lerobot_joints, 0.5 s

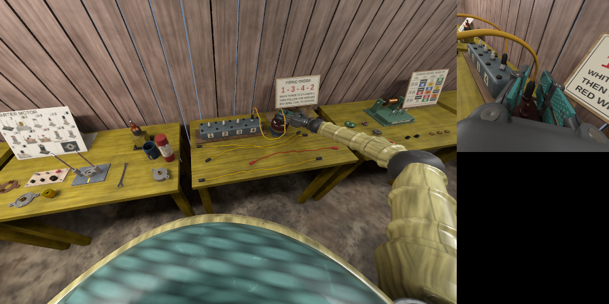R joints 77 39 76 59 23 -48 58, 1004 -196 938, 43 90 -5, 90 -43 2, 25. Torso joints 705. Base. Camera 127 11 1549, 63 10 -77, 16 -99 0
{"j1.pos": 77.0, "j2.pos": 39.2, "j3.pos": 75.6, "j4.pos": 59.1, "j5.pos": 23.0, "j6.pos": -47.7, "j7.pos": 57.8, "grip.pos": 22, "t1.pos": 704.8, "forward.pos": 0.0, "left.pos": 0.0, "turn_left.pos": 0.0}

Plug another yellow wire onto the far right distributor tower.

{"j1.pos": 88.0, "j2.pos": 42.5, "j3.pos": 64.0, "j4.pos": 63.0, "j5.pos": 10.5, "j6.pos": -50.7, "j7.pos": 62.9, "grip.pos": 22, "t1.pos": 704.9, "forward.pos": 0.0, "left.pos": 0.0, "turn_left.pos": 0.0}
